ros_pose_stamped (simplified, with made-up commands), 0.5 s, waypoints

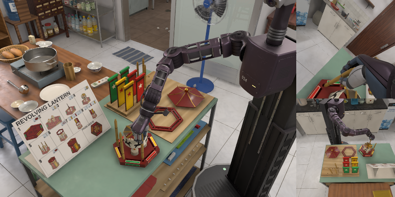R 605 -62 171, 0 0 -100, 87 50 0, 7, tips 13 29 104, 20 49 105, 6 48 105, -8 34 52, -18 33 47. Base. Camera 894 700 1049, -30 -72 -62, -92 39 0
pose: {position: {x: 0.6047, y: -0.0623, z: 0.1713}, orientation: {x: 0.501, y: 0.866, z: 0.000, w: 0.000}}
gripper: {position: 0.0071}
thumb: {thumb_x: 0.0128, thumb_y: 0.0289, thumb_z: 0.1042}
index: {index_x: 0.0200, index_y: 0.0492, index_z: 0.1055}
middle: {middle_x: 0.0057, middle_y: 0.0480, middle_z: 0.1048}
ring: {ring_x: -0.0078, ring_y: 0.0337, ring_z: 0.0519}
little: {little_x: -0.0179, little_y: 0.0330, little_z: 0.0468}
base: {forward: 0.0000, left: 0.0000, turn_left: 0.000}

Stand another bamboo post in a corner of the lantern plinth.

pose: {position: {x: 0.6035, y: -0.0633, z: 0.1707}, orientation: {x: 0.501, y: 0.865, z: 0.000, w: 0.000}}
gripper: {position: 0.0000}
thumb: {thumb_x: 0.0138, thumb_y: 0.0319, thumb_z: 0.1042}
index: {index_x: 0.0193, index_y: 0.0461, index_z: 0.1045}
middle: {middle_x: 0.0056, middle_y: 0.0469, middle_z: 0.1044}
ring: {ring_x: -0.0084, ring_y: 0.0342, ring_z: 0.0514}
little: {little_x: -0.0169, little_y: 0.0320, little_z: 0.0468}
base: {forward: 0.0001, left: -0.0001, turn_left: 0.000}
